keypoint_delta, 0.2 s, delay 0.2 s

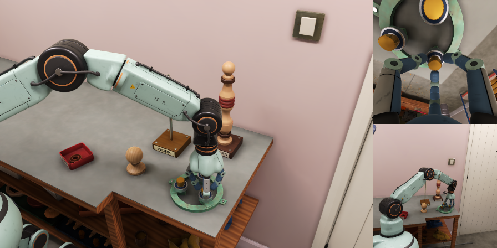R 42 716 691, 0 100 0, 86 0 -51, 33, tips 0 -24 146, 22 13 146, -22 12 146. Base. Camera 1496, -1 57 82, 100 2 0

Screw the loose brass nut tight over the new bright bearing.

R500500500493500451508500548t500500500i500500499m500500500 B500500500
